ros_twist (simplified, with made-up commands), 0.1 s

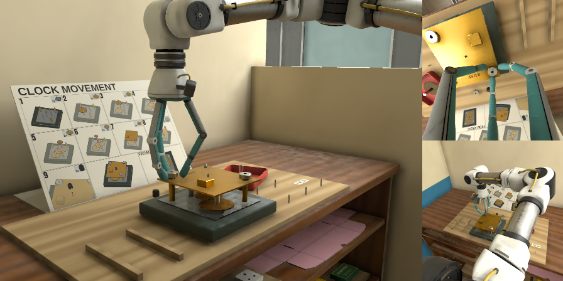R 600 57 104, 0 0 -100, 73 68 0, 31, tips 0 -22 200, 19 11 200, -19 11 200. Base. Camera 31 577 320, 65 -73 -20, -75 -67 0

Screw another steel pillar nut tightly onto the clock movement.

twist: {linear: {x: -0.001, y: 0.004, z: -0.001}, angular: {x: 0.04, y: 0.00, z: 2.09}}
gripper: {position: 0.031}
thumb: {thumb_x: 0.000, thumb_y: 0.000, thumb_z: 0.000}
index: {index_x: 0.000, index_y: 0.000, index_z: 0.000}
middle: {middle_x: 0.000, middle_y: 0.000, middle_z: 0.000}
cmd_vel: {linear: {x: 0.000, y: 0.000}, angular: {z: 0.00}}
